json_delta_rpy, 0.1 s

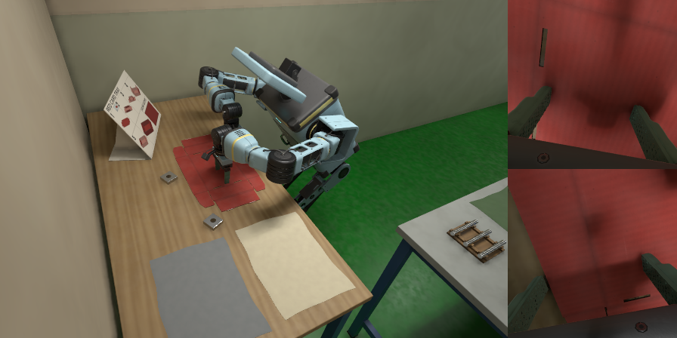R 400 -70 828, 5 0 -100, 100 1 5, 110. L 497 74 815, 1 0 -100, 2 -100 0, 92. Base. Camera 878 1029 1688, -38 -68 -63, -89 45 6

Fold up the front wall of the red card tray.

{"left": {"grip": 0.84}}
